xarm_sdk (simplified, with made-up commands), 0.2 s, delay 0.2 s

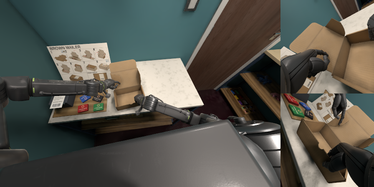R 394 -50 50, 4 2 -100, 92 39 4, 0, tips 13 35 103, 18 47 106, 3 43 105, -10 38 102, -23 41 92. L 508 99 116, 10 -8 -99, -80 58 -13, 0, tips 27 -66 79, 27 -91 102, 4 -34 54, -9 -32 50, -19 -32 46. Base. Camera 117 -12 669, 50 -10 -86, -19 -98 0
right.set_servo_cartesian([394.1, -50.5, 50.1, 177.7, 0.0, 112.8])
right.set_gripper_position(0)
right.move_thumb(13.3, 35.2, 103.4)
right.move_index(18.4, 46.6, 106.1)
right.move_middle(2.9, 42.9, 104.6)
right.move_ring(-9.6, 38.3, 101.6)
right.move_little(-23.4, 40.9, 92.1)
left.set_servo_cartesian([507.9, 98.6, 115.6, -172.7, -0.1, -126.1])
left.set_gripper_position(0)
left.move_thumb(27.1, -65.7, 79.3)
left.move_index(26.8, -91.1, 102.2)
left.move_middle(4.4, -33.8, 53.5)
left.move_ring(-8.6, -31.5, 49.6)
left.move_little(-18.6, -31.7, 45.7)
base.move(0.0, 0.0, 0.0)

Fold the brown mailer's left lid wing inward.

right.set_servo_cartesian([392.9, -51.4, 43.7, 178.2, 0.0, 113.0])
right.move_thumb(9.4, 58.6, 90.9)
right.move_index(16.4, 26.7, 96.1)
right.move_middle(3.9, 38.9, 102.7)
right.move_ring(-9.0, 34.6, 99.8)
right.move_little(-23.1, 41.5, 92.0)
left.set_servo_cartesian([463.4, 113.4, 131.9, -172.7, 0.0, -128.9])
left.move_thumb(27.0, -65.7, 79.3)
left.move_index(23.6, -96.3, 100.4)
left.move_middle(4.4, -33.6, 54.1)
left.move_ring(-8.6, -31.6, 49.4)
left.move_little(-17.9, -31.1, 46.1)
base.move(0.1, -0.2, 0.0)
